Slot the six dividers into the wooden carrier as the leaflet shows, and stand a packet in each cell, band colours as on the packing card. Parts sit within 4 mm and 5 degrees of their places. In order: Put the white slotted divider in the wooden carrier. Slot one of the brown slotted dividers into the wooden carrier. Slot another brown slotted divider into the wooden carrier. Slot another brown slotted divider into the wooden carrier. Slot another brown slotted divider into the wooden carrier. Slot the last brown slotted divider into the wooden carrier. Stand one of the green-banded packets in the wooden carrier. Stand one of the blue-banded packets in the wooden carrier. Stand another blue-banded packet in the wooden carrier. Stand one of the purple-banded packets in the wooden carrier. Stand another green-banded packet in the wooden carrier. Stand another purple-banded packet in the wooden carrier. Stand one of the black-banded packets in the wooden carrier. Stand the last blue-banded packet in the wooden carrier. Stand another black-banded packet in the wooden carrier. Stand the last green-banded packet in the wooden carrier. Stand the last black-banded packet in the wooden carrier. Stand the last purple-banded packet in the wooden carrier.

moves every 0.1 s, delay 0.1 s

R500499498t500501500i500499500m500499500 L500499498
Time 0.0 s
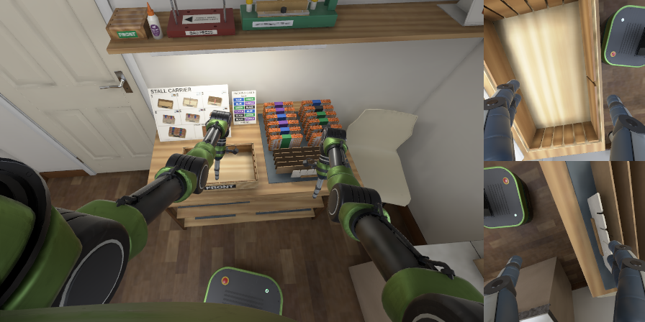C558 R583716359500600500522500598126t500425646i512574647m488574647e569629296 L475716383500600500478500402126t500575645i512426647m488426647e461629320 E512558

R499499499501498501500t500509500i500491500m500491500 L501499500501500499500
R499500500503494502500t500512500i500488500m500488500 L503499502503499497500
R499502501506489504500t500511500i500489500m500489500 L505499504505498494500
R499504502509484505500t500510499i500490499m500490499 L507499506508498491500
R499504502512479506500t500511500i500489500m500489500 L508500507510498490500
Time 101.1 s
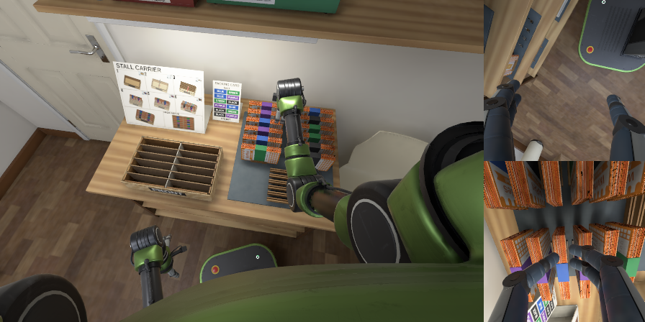C562 R542685402500600500484500401014t500484645i512515647m488514646e546646300 L429729266494598516534517408126t500575645i512426647m488426647e455647195 E485562

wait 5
R499499499
hold
hold
hold
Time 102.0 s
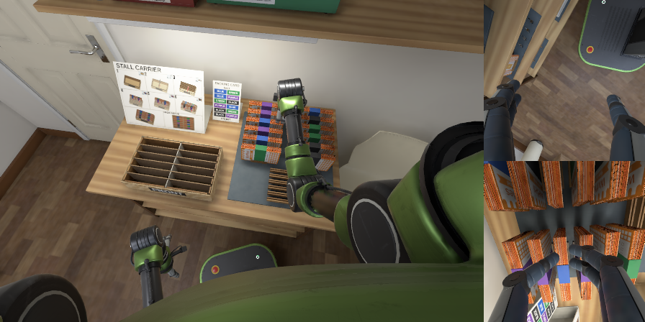C562 R543685402500600500483500401014t500484645i512515647m488514646e546646300 L429729266494598516534517408126t500575645i512426647m488426647e456647195 E485562

B500499500
B497492500
B492480500
B486466500
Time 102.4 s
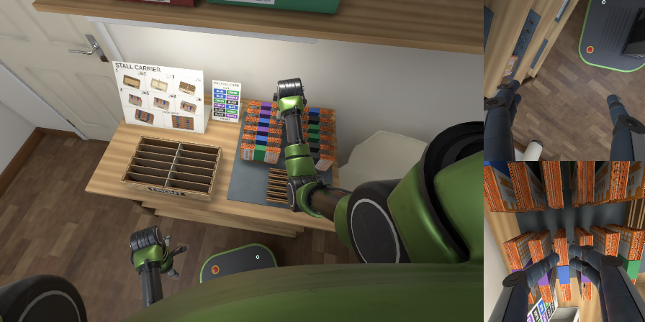C562 R543685402501600500483500401014t500484645i512515647m488514646e547646300 L430730266494599516534517408126t500575645i512426647m488426647e456647195 E485562

B482455500
R507500498 B479448500
B479447500
B481451500
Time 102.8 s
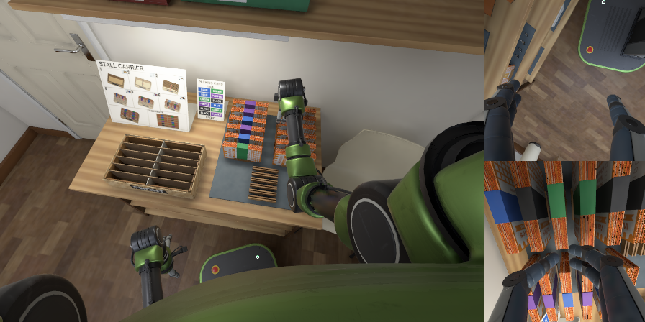C562 R543685402500600500483500401014t500484645i512515647m488514646e547646300 L430729266494598516534517408126t500575645i512426647m488426647e456647195 E485562

B484460500
B488472500
B494486500
hold
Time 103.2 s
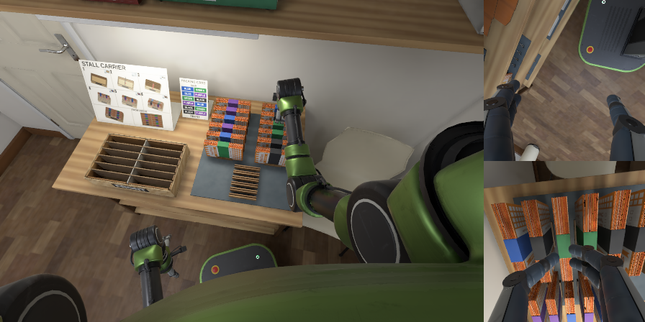C562 R541686402500600500483500401014t500484645i512515647m488514646e542646300 L428729266493598516534518408126t500575645i512426647m488426647e452647196 E485562

hold
hold
hold
hold
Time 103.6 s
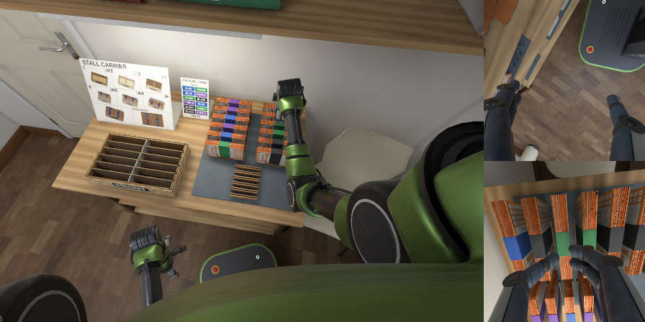C562 R543685402501600500483500401014t500484645i512515647m488514646e547646300 L430730266494599516534517408126t500575645i512426647m488426647e457647195 E485562

hold
hold
hold
hold
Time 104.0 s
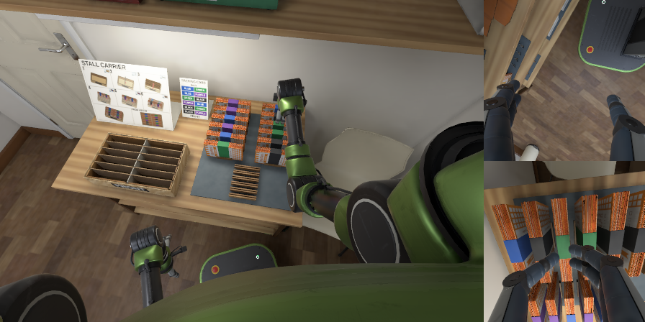C562 R542685402500600500483500401014t500484645i512515647m488514646e545646300 L429729266494598516534517408126t500575645i512426647m488426647e455647195 E485562

R500502499t500494500i500506500m500506500
R501506499t500492500i500508500m500509500
R502509499m500508500
R501510499
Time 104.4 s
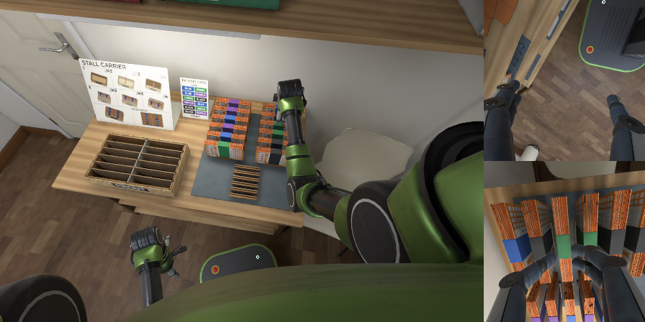C562 R543687402500600500483500401025t500478646i512520647m488520646e546646300 L429729266494598516534517408126t500575645i512426647m488426647e456647195 E485562

R501510499
R500510499
R500511499500499500500
R500513499
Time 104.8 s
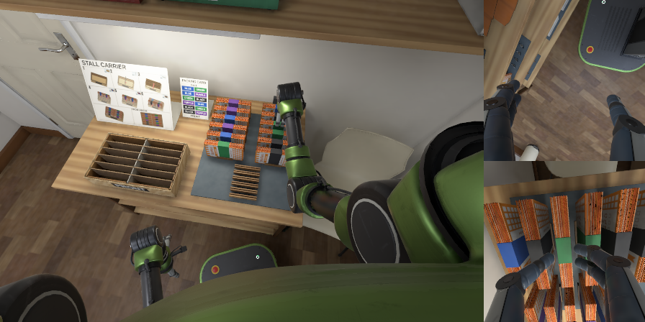C562 R543690402500600500483500401030t500476645i512523647m488523646e546646299 L429729266494598516534517408126t500575645i512426647m488426647e456647195 E485562

R501516499
R501517499
R500513499
hold
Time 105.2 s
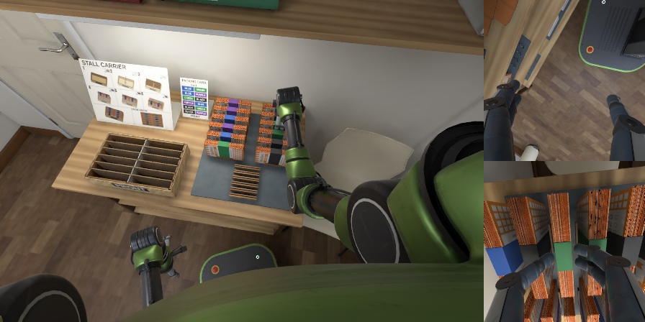C562 R543695402500600500484500401030t500476645i512523647m488523646e546647299 L429729266494598516534517408126t500575645i512426647m488426647e456647195 E485562

hold
hold
Rt500504500i500496500m500497500
Rt500505500i500495500m500496500
Rt500505500i500495500m500496500
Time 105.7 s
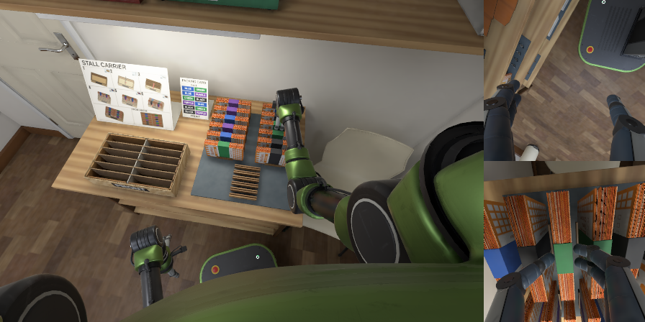C562 R543696402500600500484500401027t500477645i512521647m488521646e546647299 L429729266494598516534517408126t500575645i512426647m488426647e456647195 E485562

Rt500505500i500495500m500496501
Rt500501500i500499500m500501501
Rt500505498i500496498m500498499
Rt500509496i500493497m500494497
Rt500511496i500491497m500492497
R500499499
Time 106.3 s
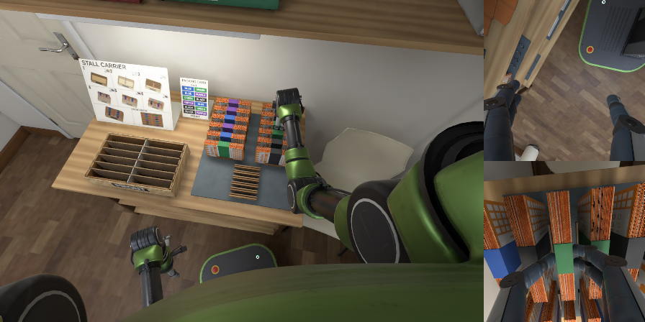C562 R543696402500600500484500401021t500481645i512519646m488519646e546647299 L429729266494598516534517408126t500575645i512426647m488426647e456647195 E485562

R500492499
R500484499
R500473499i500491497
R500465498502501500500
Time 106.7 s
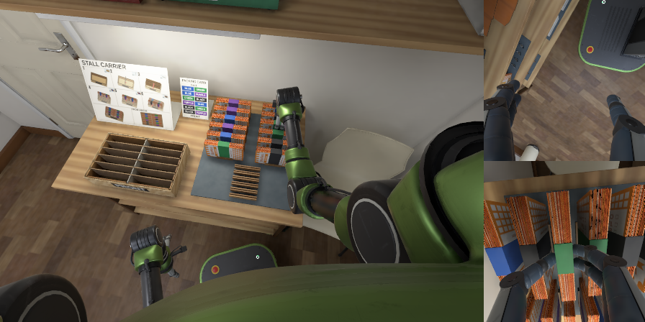C562 R543694402500600500484500401020t500481645i512518647m488519646e546647299 L429729266494598516534517408126t500575645i512426647m488426647e456647195 E485562

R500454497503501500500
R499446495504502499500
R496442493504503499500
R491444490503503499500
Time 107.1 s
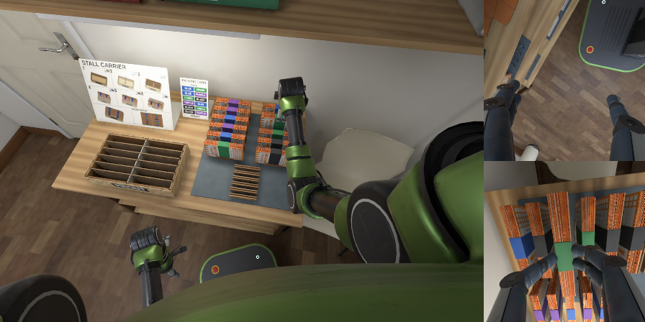C562 R543680401501600503483503402020t500481645i512518646m488519646e546647299 L429729266494598516534517408126t500575645i512426647m488426647e456647195 E485562

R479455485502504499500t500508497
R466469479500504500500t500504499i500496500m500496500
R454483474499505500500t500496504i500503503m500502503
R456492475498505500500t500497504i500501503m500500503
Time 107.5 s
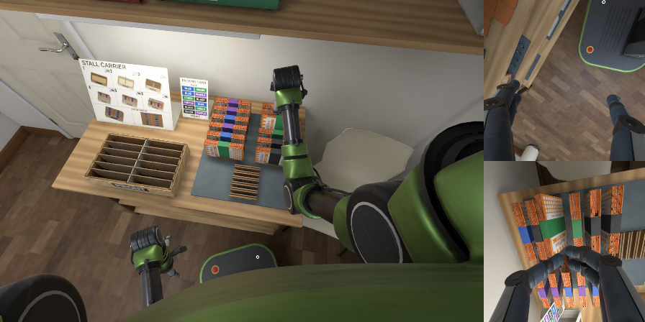C562 R537667398501600506479506402002t500491642i512510644m488511644e543646299 L429729266494598516534517408126t500575645i512426647m488426647e455647195 E485562

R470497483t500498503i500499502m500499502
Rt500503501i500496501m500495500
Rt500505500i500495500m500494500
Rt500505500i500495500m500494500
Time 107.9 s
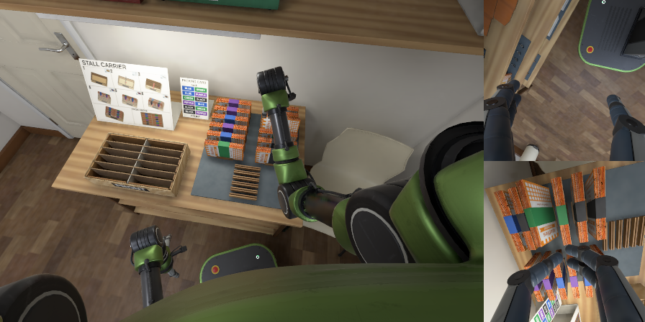C562 R527665392502600504475504403003t500490646i512509647m488510647e540647297 L429729266494598516534517408126t500575645i512426647m488426647e456647196 E485562

Rt500502499i500498499m500499499
R503501501i500499499m500500499
R508505507499499500500t500497500i500503500m500503500
R516511516498498501500t500493500i500507500m500507500
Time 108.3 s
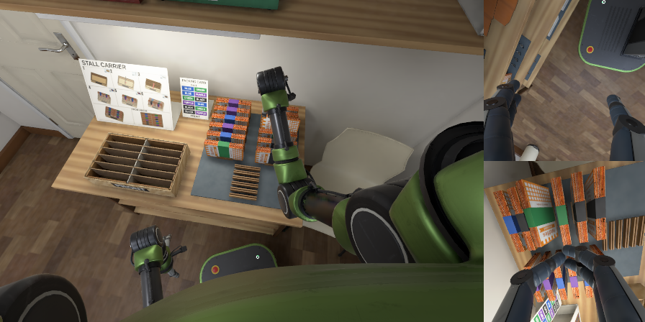C562 R527665392502600504475504403000t500493645i512506646m488507646e540647297 L429729266494598516534517408126t500575645i512426647m488426647e456647195 E485562

R524518526497497501500t500492501i500509501m500508501
R531523534497497501500i500507500m500506500
R536526538496496501500
R537528539496496501500t500498500
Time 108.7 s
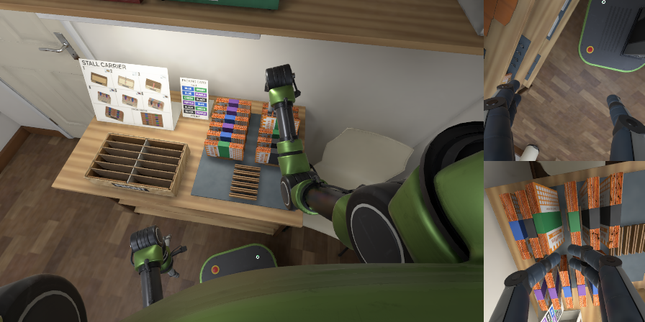C562 R534671401501600500478500402012t500485646i512514647m488514647e542645302 L429729266494598516534517408126t500575645i512426647m488426647e456647195 E485562

R535530537496496502500
R529530530
R520529520499498501500
R511525511
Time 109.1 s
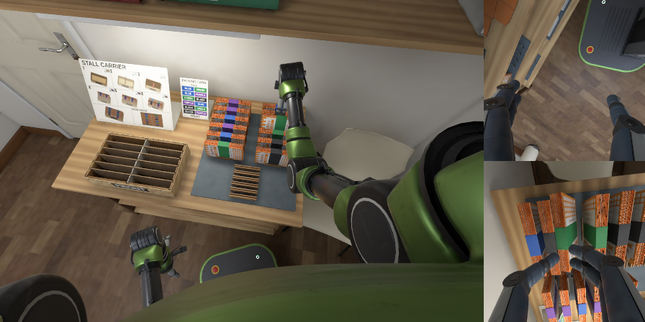C562 R545681412499600495482495402014t500484646i512515646m488515646e546640311 L429729266494598516534517408126t500575645i512426647m488426647e456647195 E485562

R505516504
hold
hold
R500501499500500500500
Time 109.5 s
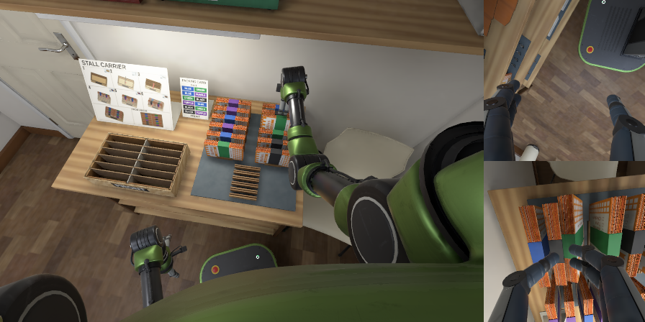C562 R547686414499600495483495402014t500484646i512515646m488515646e547638313 L429729266494598516534517408126t500575645i512426647m488426647e456647195 E485562

hold
hold
hold
R501503500
R501508500500499500500
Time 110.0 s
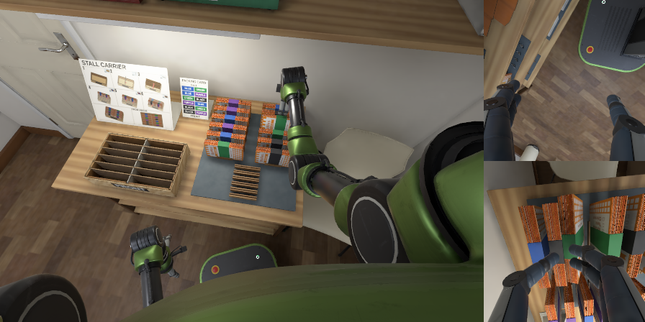C562 R547687414499600495483495402014t500484646i512515646m488515646e547638313 L429729266494598516534517408126t500575645i512426647m488426647e456647195 E485562

R501511500
R500511499
R500510498
R500508497
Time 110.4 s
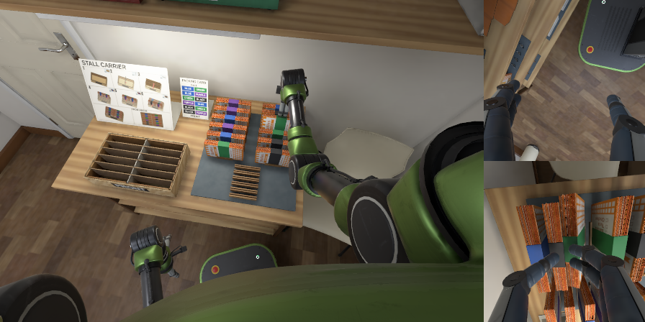C562 R547690414499600495483495402014t500484646i512515646m488515646e547638313 L429729266494598516534517408126t500575645i512426647m488426647e456647195 E485562

R500505497
R500503497
R499502496499500500500
R499501494497500500500i500501501
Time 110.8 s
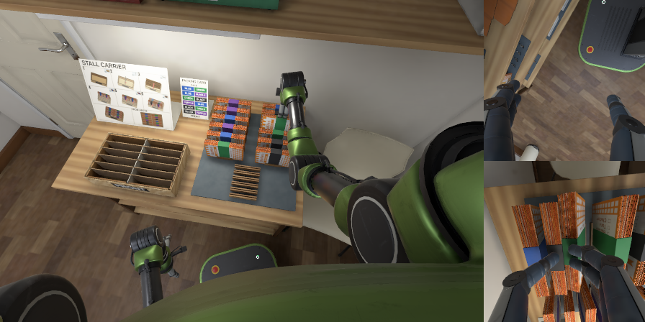C562 R547692414499600495484495402013t500484646i512514646m488514646e547639313 L429729266494598516534517408126t500575645i512426647m488426647e456647195 E485562

R499500491494500501500m500502501
R498499489493500501500i500503502
R498498487491500502500m500504502
R498498485490500502500i500505502m500505502
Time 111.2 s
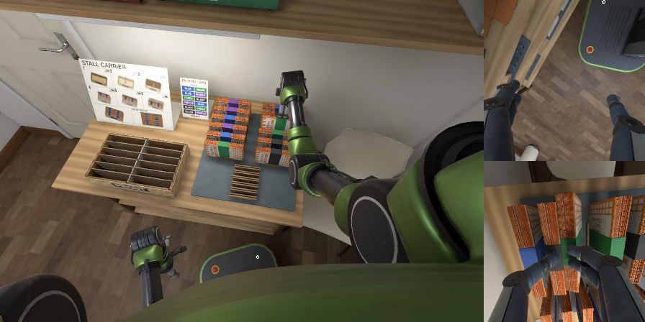C562 R547691412498600491484490402011t500484646i512512645m488512645e547638314 L429729266494598516534517408126t500575645i512426647m488426647e456647195 E485562

R498499484490500502500m500506502
R498500484489500501500i500506502m500506502
R498502484490500501500
R498503485490500501500i500505502m500505502
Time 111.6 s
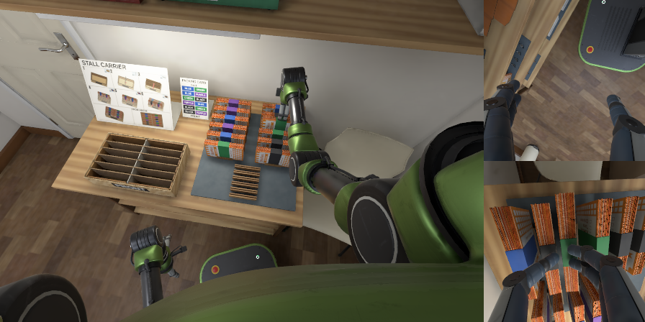C562 R546690408497598481484480403013t500484646i512514646m488514646e547637316 L429729266494598516534517408126t500575645i512426647m488426647e456647195 E485562

R498503487492500502500
R498504490493500501500
R499504493
hold
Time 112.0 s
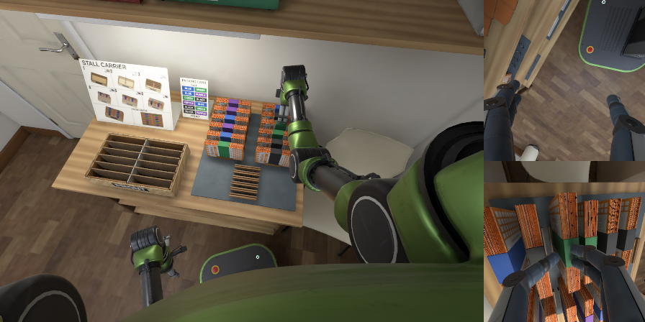C562 R545690404495596471484471406017t500484646i512518647m488518647e547635318 L429729266494598516534517408126t500575645i512426647m488426647e456647196 E485562

Ri500499501m500499501
R500503497
Ri500497500m500497500
Rm500496499
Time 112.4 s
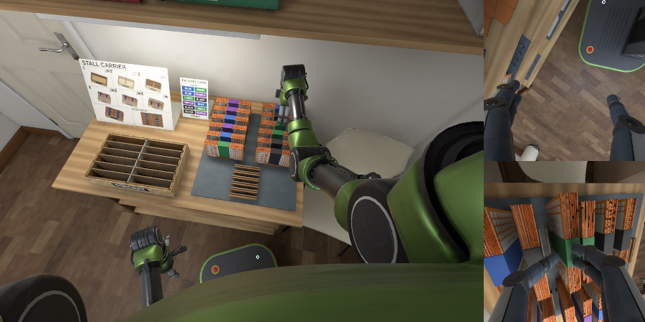C562 R545690404495595469484469406018t500484646i512519648m488519648e547635318 L429729266494598516534517408126t500575645i512426647m488426647e456647196 E485562

R500504498500500500500i500496499
R500504498497500501500m500496499
R500504498493500501500i500497499
R500504498489500502500
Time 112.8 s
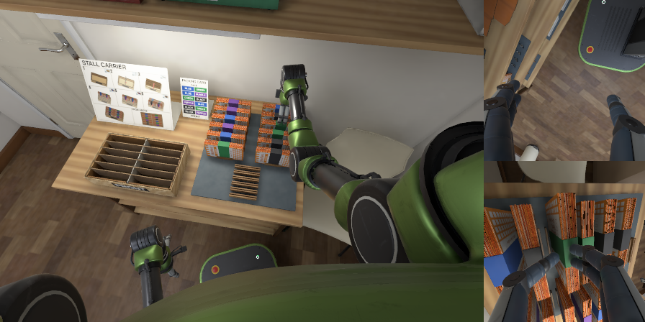C562 R545690404495595469484469406016t500484646i512516647m488516647e547635319 L429729266494598516534517408126t500575645i512426647m488426647e456647196 E485562

R500504498488500502500
R500503498488500502500
R500501497490500502500
R500499497493500501500
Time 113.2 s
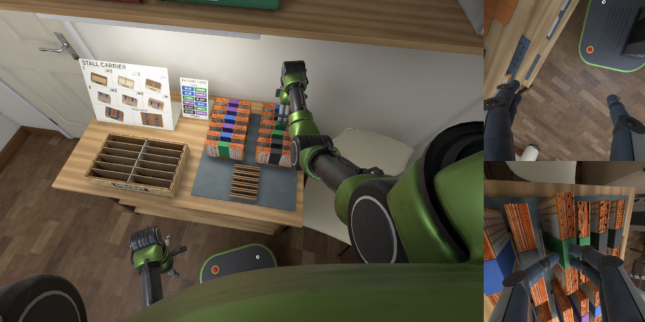C562 R545690403493590457485456411014t500484646i512515646m488515647e548629325 L429729266494598516534517408126t500575645i512426647m488426647e456647196 E485562

R500498497495500501500
hold
Ri500501500
Rm500501500
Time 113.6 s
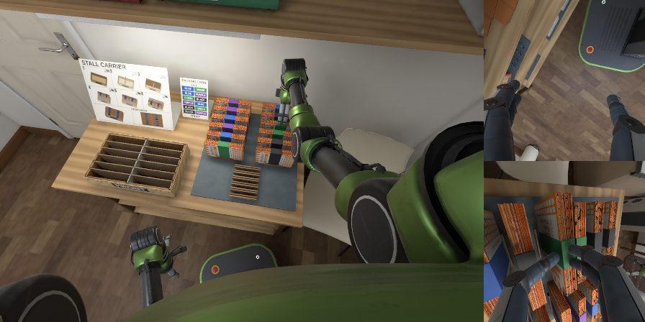C562 R545690402492587451486450415013t500484646i512514646m488514647e548625328 L429729266494598516534517408126t500575645i512426647m488426647e456647195 E485562

hold
hold
R500499498502500499500t500492500i500508500m500509500
R500499497504500499500
R499500496508500499500
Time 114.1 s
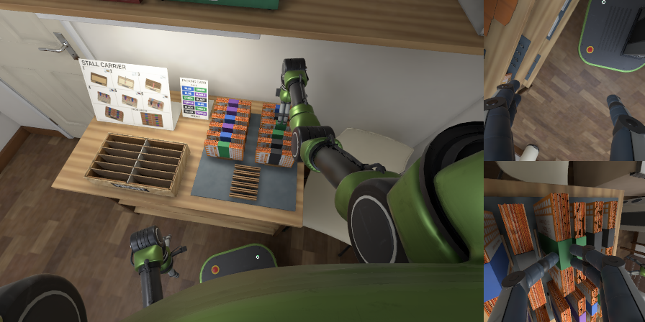C562 R545690402492587451486450414016t500482646i512516646m488516647e548625328 L429729266494598516534517408126t500575645i512426647m488426647e456647195 E485562

R499500495512500498500
R499502494517500497500m500501500
R499503493521500497500
R499503492524500496500
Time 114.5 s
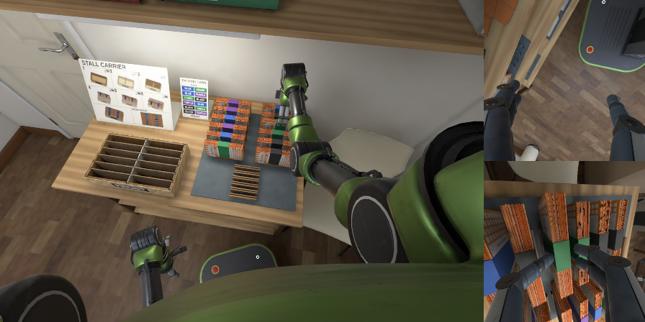C562 R545691401494593464485463408030t500476646i512523646m488523647e548633321 L429729266494598516534517408126t500575645i512426647m488426647e456647195 E485562

R499503493524500496500
R499502494522500496500
R499502495519500497500
R500502496514500498500
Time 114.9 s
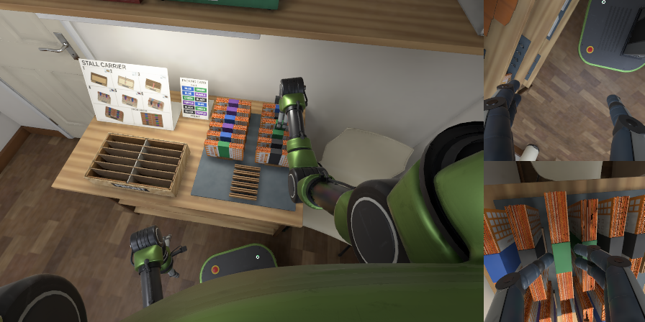C562 R545692401498599489484488402030t500475646i512523646m488523647e547643305 L429729266494598516534517408126t500575645i512426647m488426647e456647195 E485562

R500501497510500499500
hold
hold
hold
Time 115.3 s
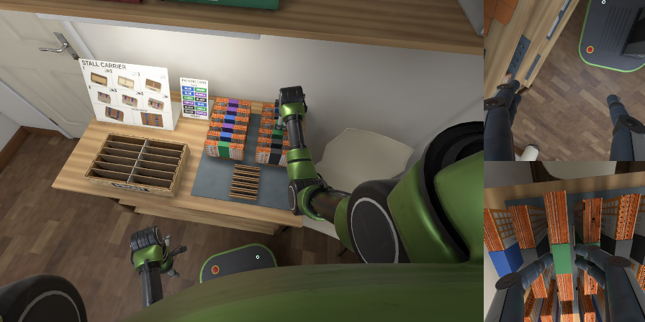C562 R545693400500600499483499401030t500475646i512523646m488523647e547647298 L429729266494598516534517408126t500575645i512426647m488426647e456647195 E485562

hold
Rt500505500i500496500m500495500
Ri500495500
Rt500505500m500495500
Rt500505500i500495500m500495500
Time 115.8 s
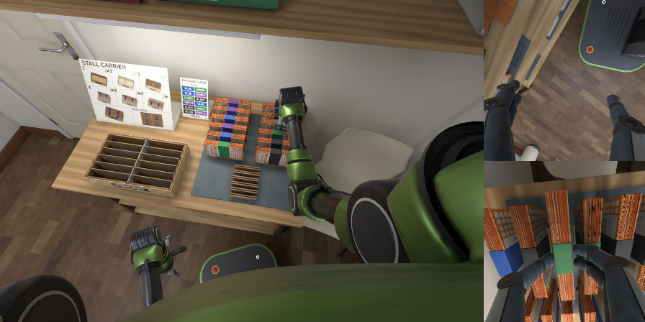C562 R545693400500600500483500401025t500478646i512520647m488520647e547647297 L429729266494598516534517408126t500575645i512426647m488426647e456647195 E485562

Rt500502500i500499500m500499500
Rt500506498i500497499m500496499
R500500499t500510496i500494497m500493497
Rt500512495i500492497m500491496
R500498499t500510496i500492497
R500492499t500511496i500491497m500490497
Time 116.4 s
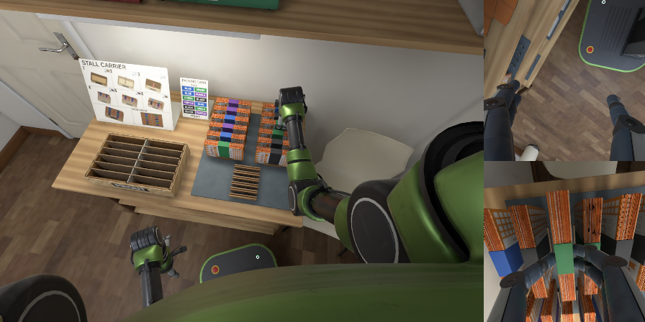C562 R545693400500600500483500401020t500481645i512519646m488518647e547647297 L429729266494598516534517408126t500575645i512426647m488426647e456647195 E485562

R500484499
R500474499501500500500
R500466499
R499457498502501499500
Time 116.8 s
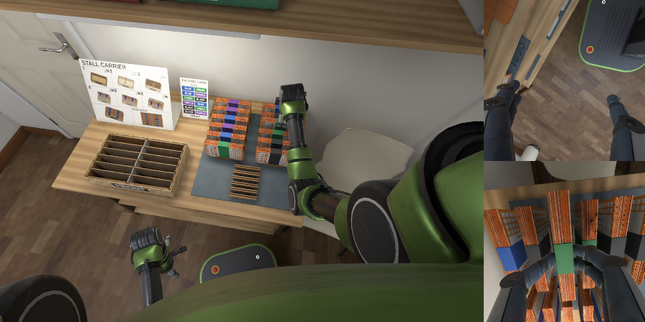C562 R545689400500600500483500401020t500481645i512518646m488518647e547647298 L429729266494598516534517408126t500575645i512426647m488426647e456647195 E485562

R498450496503502499500
R493447493503503499500
R486450489502504499500
R473462484501504499500
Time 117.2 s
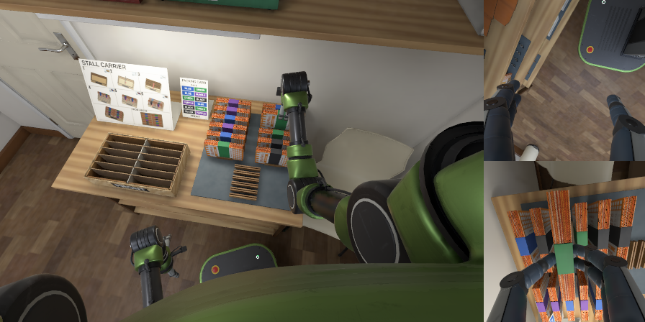C562 R544673399501600503481503402020t500481645i512518646m488518647e546647299 L429729266494598516534517408126t500575645i512426647m488426647e455647195 E485562

R462475479500505500500
R450487474499505500500
R444493472498505500500
R439497470498505500500
